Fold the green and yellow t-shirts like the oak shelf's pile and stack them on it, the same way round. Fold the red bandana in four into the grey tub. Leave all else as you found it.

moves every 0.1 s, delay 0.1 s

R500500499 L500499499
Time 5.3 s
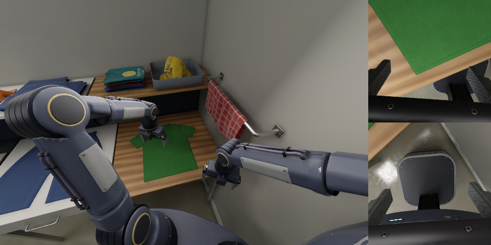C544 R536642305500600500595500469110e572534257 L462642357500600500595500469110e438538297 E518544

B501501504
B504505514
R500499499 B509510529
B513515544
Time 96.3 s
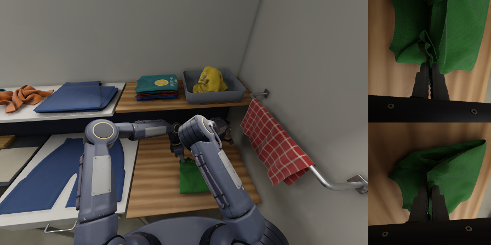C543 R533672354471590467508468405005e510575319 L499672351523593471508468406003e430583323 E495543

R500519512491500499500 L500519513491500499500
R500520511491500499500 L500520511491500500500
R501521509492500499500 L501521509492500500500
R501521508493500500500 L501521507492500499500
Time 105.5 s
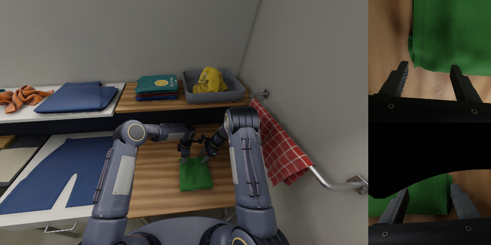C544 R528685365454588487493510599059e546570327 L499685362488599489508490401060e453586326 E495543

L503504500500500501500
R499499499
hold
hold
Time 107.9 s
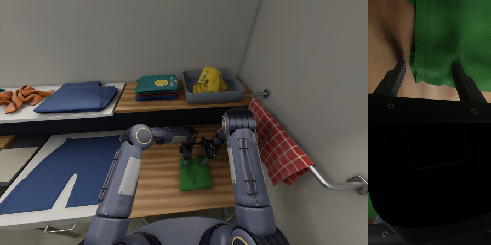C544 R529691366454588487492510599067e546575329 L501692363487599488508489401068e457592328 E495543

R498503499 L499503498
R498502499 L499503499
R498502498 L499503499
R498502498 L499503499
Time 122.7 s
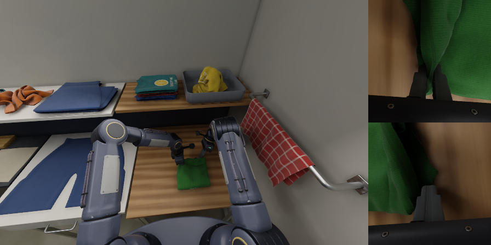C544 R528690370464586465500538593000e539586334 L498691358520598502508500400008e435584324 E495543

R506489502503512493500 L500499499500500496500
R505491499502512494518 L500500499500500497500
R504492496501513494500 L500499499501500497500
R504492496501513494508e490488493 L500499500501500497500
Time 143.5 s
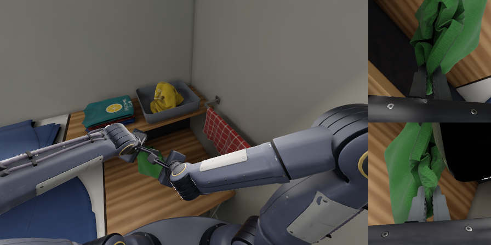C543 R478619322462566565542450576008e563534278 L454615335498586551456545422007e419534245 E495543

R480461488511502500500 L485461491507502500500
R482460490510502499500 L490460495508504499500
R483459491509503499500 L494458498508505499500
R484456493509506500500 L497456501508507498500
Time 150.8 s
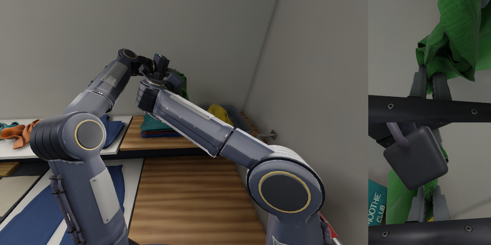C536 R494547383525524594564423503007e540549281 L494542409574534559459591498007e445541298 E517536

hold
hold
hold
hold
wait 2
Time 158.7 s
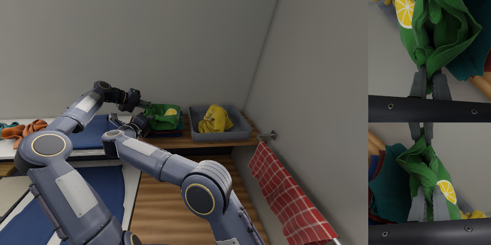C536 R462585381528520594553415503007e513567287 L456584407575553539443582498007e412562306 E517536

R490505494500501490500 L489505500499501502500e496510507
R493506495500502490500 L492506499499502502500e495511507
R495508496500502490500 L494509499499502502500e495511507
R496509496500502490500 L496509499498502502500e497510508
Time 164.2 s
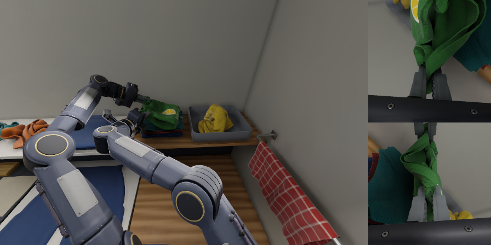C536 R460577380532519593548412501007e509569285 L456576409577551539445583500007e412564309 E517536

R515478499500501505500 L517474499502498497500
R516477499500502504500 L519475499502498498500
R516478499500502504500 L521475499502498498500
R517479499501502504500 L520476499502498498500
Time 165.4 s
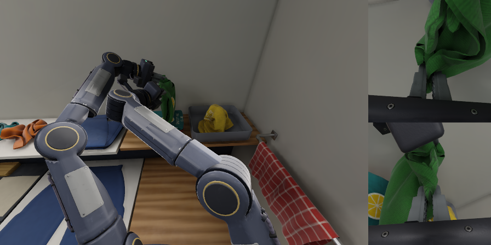C536 R480553381535524591562422496007e521558283 L480548409579539547454589503007e424557311 E517536

R525493499501502501500 L530492499
R529496500500502501500 L533496500501500498500
R530497500500502501500 L534497499
R523500499500503500500 L526500499501500499500
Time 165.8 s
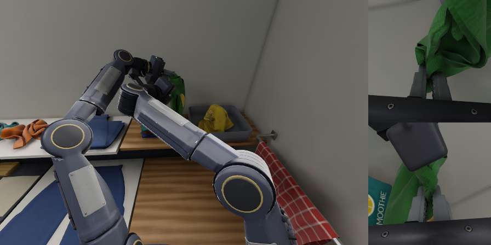C536 R490550382537524590564423494007e529554283 L492545410580536548457590504007e428556312 E517536

R513505498500503500500 L516504498
R503515498 L506514498501501500500
R498522498 L499522498501502502500
R491521498 L490521498500502502500
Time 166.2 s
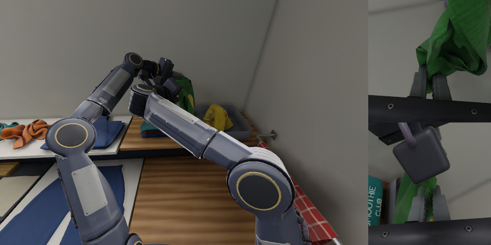C536 R496552382540524588564423492007e534552283 L500548410581535548458590506007e428556313 E517536

R485514498500499500500 L481515498499501502500
R479510497 L473511497499501502500
R476510496500498500500 L470510497499501503500
R477511496500498500500 L471511497499501503500
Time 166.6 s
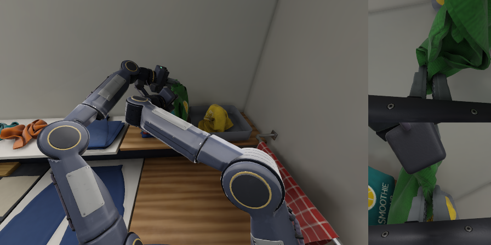C536 R490560382539524589563423493007e530554284 L492555410580538546455589506007e424557311 E517536

R480512497500498499500 L474513497498501502500
R482513497501498499500 L477515497498501502500
R482515497501498498500 L477517498498501502500
R482515497500498498500 L478518498499502502500
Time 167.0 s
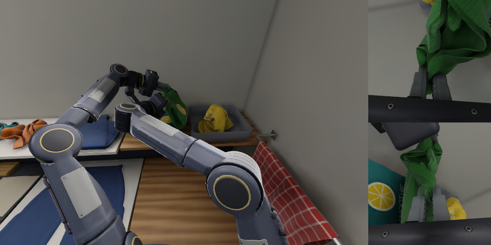C536 R481565381537524590563422495007e525558285 L481561409580541544452588504007e420558310 E517536

R483515497500498498500 L479518498498502502500
R484516497500498497500 L479519497498501503500
R485518498500497495500 L479520497498501503500
R486518497500497494500 L481520497498501503500
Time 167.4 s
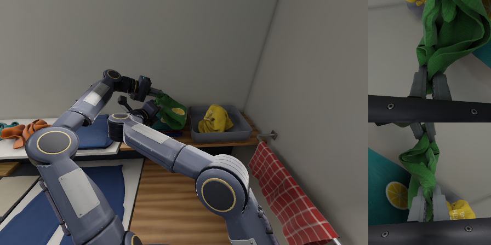C536 R474572381535523591560420497007e520561286 L472569409579545541450586503007e416561309 E517536

R486519497500497494500 L482522498498501503500
R488519498500497493500 L484523498498501504500
R490521498500497492500 L485525498497501504500
R492522498500497490500 L488526498497501504500
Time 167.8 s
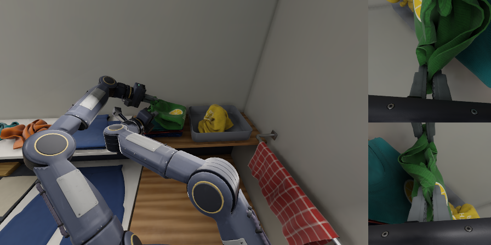C536 R468579380533520592554416499007e516565286 L465577409578549539447585502007e413563309 E517536

R494521498500497490500 L491524498498501504500
R496514498500498493500 L494516498
L498505498499500502500
hold
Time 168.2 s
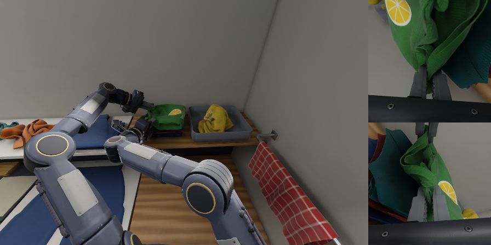C536 R465588380532516593542409502007e514567287 L460587409576554536442581499007e411565310 E517536

R502499498
hold
hold
hold
hold
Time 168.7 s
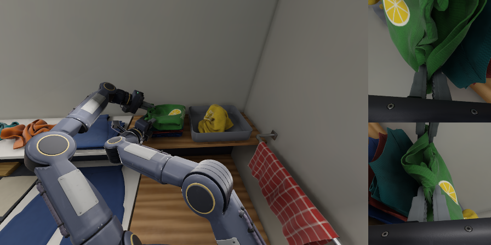C536 R465588380532516593541409502007e514567287 L459588409575555536441581499007e411565310 E517536

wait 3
R496501496501499496500 L494501499501499500500
R492502493501499492500 L488503500501498500500
R493502493 L489502500
R498499496501500498503 L495500500500499500504
L500499499
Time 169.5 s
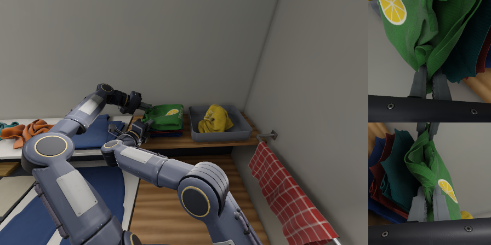C536 R462589379532513594534406501007e512568286 L456589409575555537441581498007e410566309 E517536

hold
L501498498
R500499498
hold
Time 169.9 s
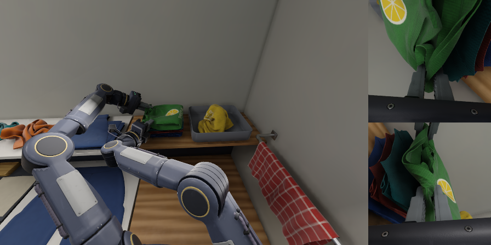C536 R462589379532512594534406501011e511568286 L455589409575555538441581498011e410566309 E517536

R501499498500500500505 L501499498500500500506
R501498498
R501498498500500500506 L500498498500500500505
hold
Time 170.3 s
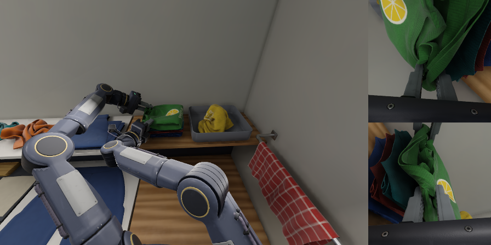C536 R462589379532512594534406501016e511568286 L455589409575555538441581498017e410566309 E517536

R500499498 L500498499
R501498496500498500500 L498498498
R501497492501497500500 L494498497
R503497485501497500500 L487497494
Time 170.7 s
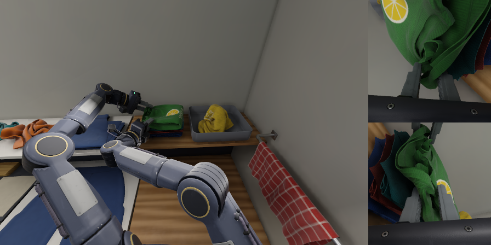C536 R462589379532512594534406501022e512568286 L455589409575555538441581498022e410566309 E517536

R503497479501496500500 L481496492500500500503e491506497
R503496476502496500500 L478496492e489509497
R503496476502496501503 L479497492e489510498
R504497479501498503500 L483496493e492507498
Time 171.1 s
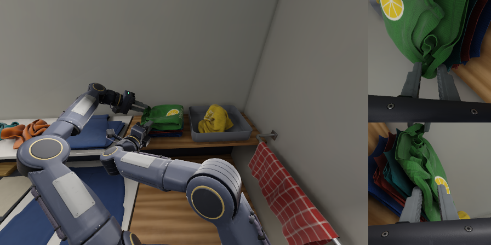C536 R462588371526510596534406501022e516561283 L447588407575555538441581497022e407567308 E517536

R506496482500499506500 L486496493500500500504e494505498
R508496483500500508500 L488496493e495504499
R510496484500500509500 L488496493500500500505e496504499
R512496485500500508500 L489494494e496504499
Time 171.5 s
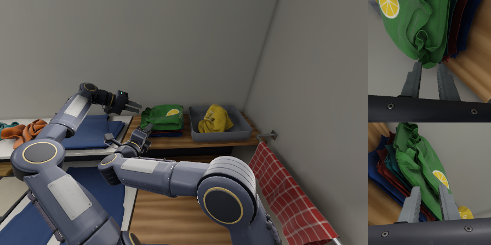C536 R464587364523511597541409501025e521556280 L441587405575555537441581497022e404569306 E517536

R514496485499500508503 L490494494
R517495486500500508500 L490494493
R519495486500500508500 L491494493
R520495487500499508500 L492494493
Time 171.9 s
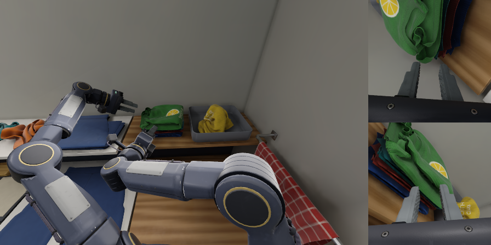C536 R470585358521514597551414502028e528551277 L436585403575555537441581497027e403570305 E517536

R521495488500499508500 L494494494501501500503
R523495489500500508500 L495493494
R522495490499500508500 L496494494500500500500
R514496493 L498496495
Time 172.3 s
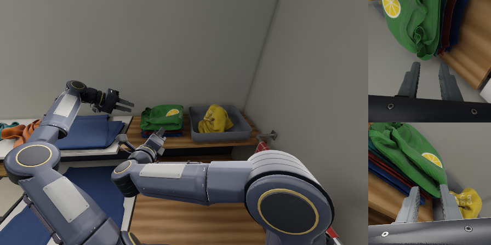C536 R477584354518516597559419502028e537545274 L433583402575555537442581499027e402570304 E517536

R506498497
L500499499
hold
hold
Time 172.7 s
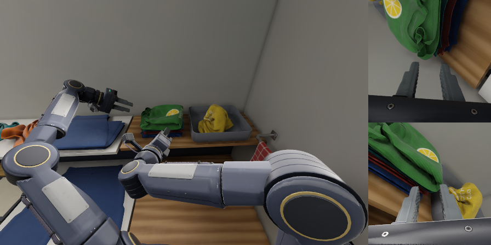C536 R481583352517518597564423503028e541544273 L432582400575555537442581498030e402569304 E517536

hold
R498493507498502505497 L510493499500499502495
R495488516496504510492 L518489500501499503490
R494486521494505513500 L522487500501499504500
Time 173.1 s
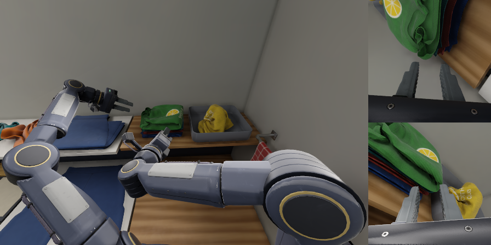C536 R481582354518519597565424503028e541544273 L433581401574555538441581498030e403569304 E517536

R494488520494505512487 L522489500501499504485
R493488519494505512500 L523490501501499504500
R494491519494505512495 L523491501500499504491
R495493519494504513500 L523494501500499504500
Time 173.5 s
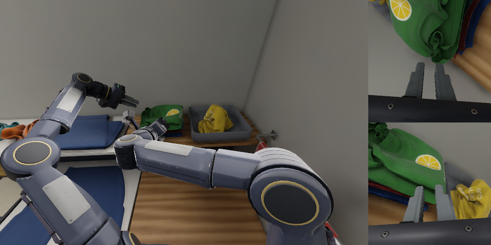C536 R478577362520531593578437504015e538547277 L442577402571559539437577498015e407564303 E517536

R495496518495504512500 L524496501501499503500
R494497518495503511500 L526498501
R494499519496502510497 L528499501500500501497
R495500520496501509500 L530501502
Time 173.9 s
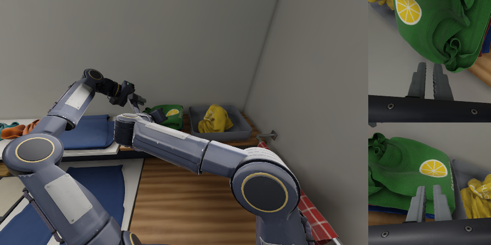C536 R476575370520541589587450503010e534552283 L450575402568562540433575497010e410561303 E517536

R496502520496501509495 L533502502500500500495
R496502519496502509500 L531504502
R496503516496502509500 L527505502
R495504510497501508500 L518506502
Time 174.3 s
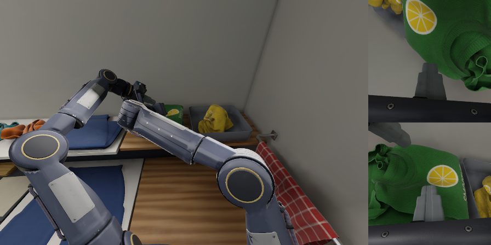C536 R474576379516549586593463504000e530558288 L463576404567562540433574497000e413560305 E517536

R496506505497501508500 L512508501
R498514501 L505515500
R497523499 L502521499e492508501
R495523498 L499520500
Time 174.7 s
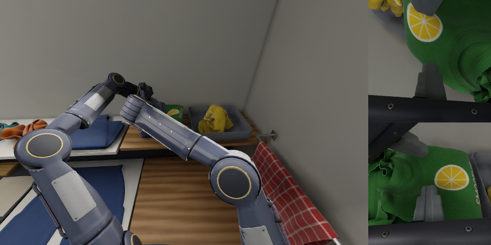C536 R471580383512555583597474503000e528561290 L470581405567562540433574497000e414560306 E517536

R492516497 L496514501
R486509495 L488507501
R479505493 L479503502
R474503492 L472501503
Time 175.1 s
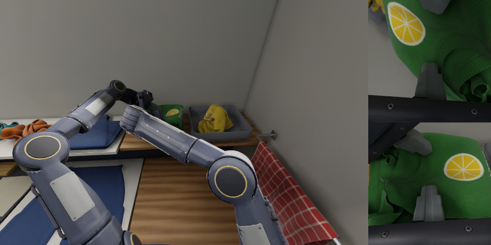C536 R468587383512555583597474503000e526563291 L467588406567562540433574497000e411563306 E517536

R473502493 L471502503
R473502493 L472502503
R475501493 L475501504
R478501493 L476501503
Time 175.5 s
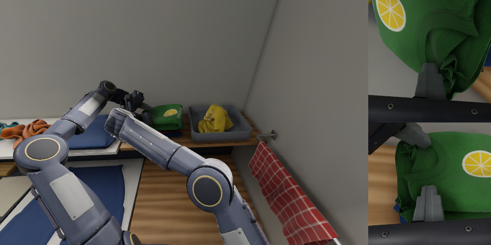C536 R457589381512555583596474503000e515570290 L455589408567562540433574497000e409566307 E517536

R481501493 L476501502
R487498491 L478499500
R492494488 L480496498
R496488485 L481490495
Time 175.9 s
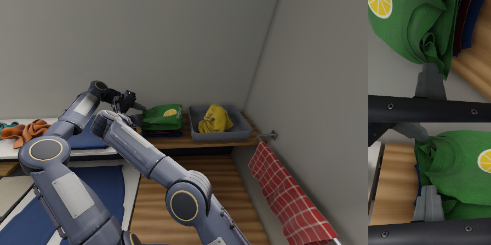C536 R448589378512555582596474503000e504577286 L445589410567562540433574497000e407569309 E517536

R498483482 L482486493
R499477478 L483481492
R500475477 L484480491
R501484484 L491486493
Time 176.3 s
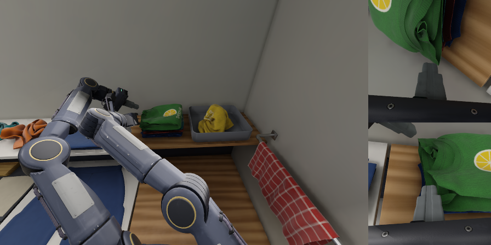C536 R446583372512555583596474503000e503574283 L437585408567562540433574497000e407569309 E517536

R502493493
hold
hold
R501500498
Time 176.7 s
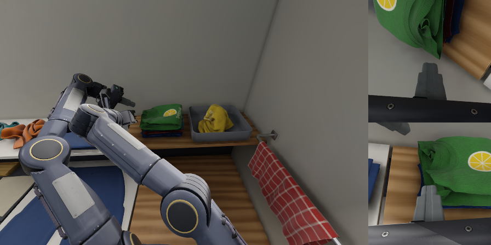C536 R446579369512555583596474504000e503572281 L435581407567562540433574497000e408569309 E517536

hold
R508496502 L509495498
R519491510 L523488499
R530487516 L536483500
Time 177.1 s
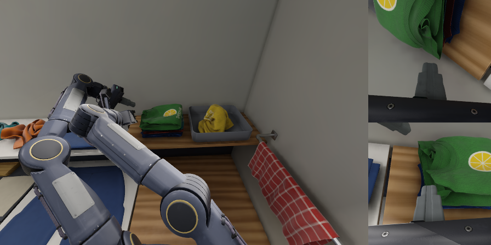C536 R447578369512555583596474504000e503572281 L436581407567562540433574497000e408568309 E517536

R533487517 L540484500
R532490514 L539487499
R530493512 L538491499
R532496510 L540494500
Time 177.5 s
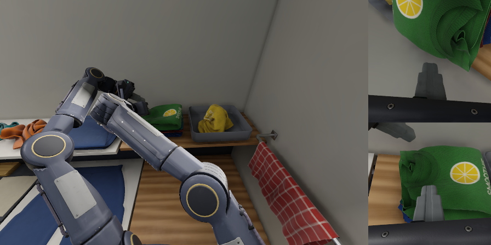C536 R458574376512555583596474504000e514566286 L450575407567562540433574497000e412564309 E517536

R534499509 L542497501
R536501508 L545499502
R537503507 L546501502
R535504505 L544502502
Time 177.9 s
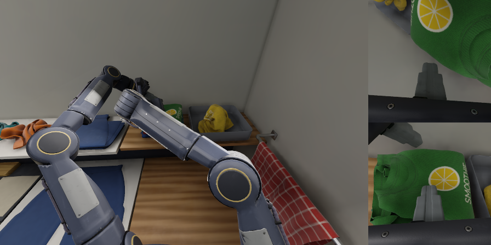C536 R470573380512555583596474503000e528560289 L465574408567562540433574497000e417561311 E517536

R532506504 L539503502
R526512503 L531510501
R519521501e519495500 L521519500
R511521499 L512520499
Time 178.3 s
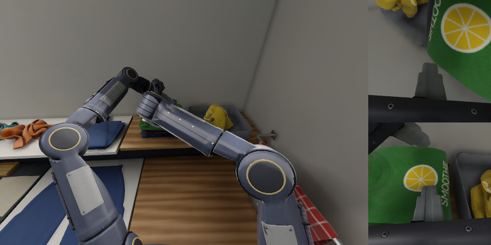C536 R485576383512555583597474503000e541556289 L483576410567562540433574497000e421561314 E517536

R505510498
hold
R501499498
hold
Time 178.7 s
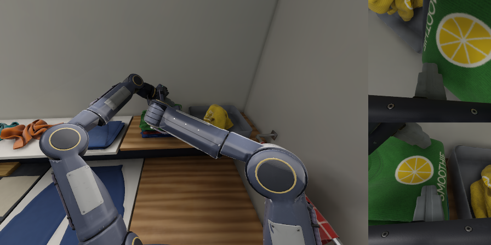C536 R488582384512555583596474503000e545555289 L486582410567562540433574497000e421561314 E517536

R501501499 L501501499
R501503499 L501503499
R501505498 L500505498
R501505498 L500505498
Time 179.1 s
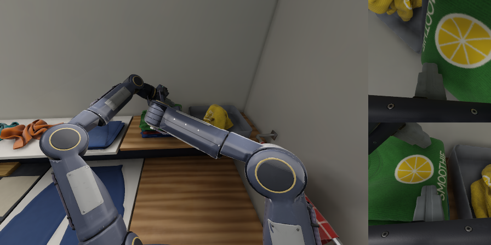C536 R488583384512555583596474504000e545555289 L486583410567562540433574497000e421562314 E517536

R501504499 L501505498
R501504499 L501505499
R501505499 L501505499
R501505498 L501505498
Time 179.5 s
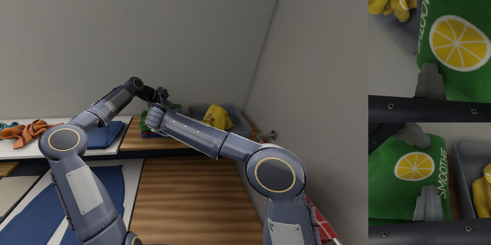C536 R488586384512555583596474503000e545555290 L486585410567562540433574497000e420562314 E517536

R500505498 L501505498
R501505498 L501505498
R501505499 L501505499
R501505499 L501505499
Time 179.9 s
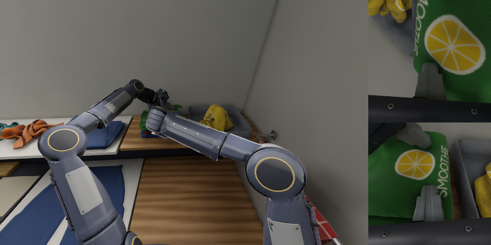C536 R488588384512555583596474503000e545555290 L486588410567562540433574497000e419562314 E517536

R500506499 L500505498
R501506498 L500505498
R501499499 L501499499
R501498499 L501498499
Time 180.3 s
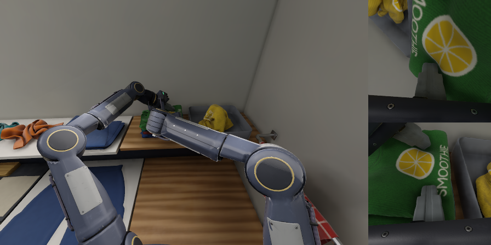C536 R488590384512554583596474503000e545556291 L486590410567562540433575497000e418563314 E517536

hold
hold
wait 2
R501498498500500500511 L501497498
R502485498 L499483498
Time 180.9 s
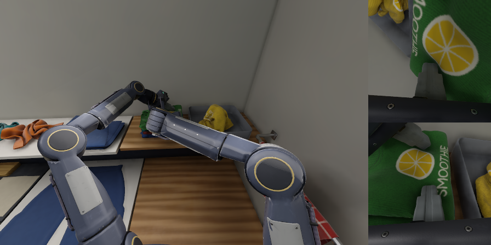C536 R488589384512555583596474503000e545556290 L486589410567562540433574497000e418563314 E517536

R503471497500500501522 L497469496
R504466495 L495465494
R506470494499500502512 L493471493
R509474493499501504500 L490479492
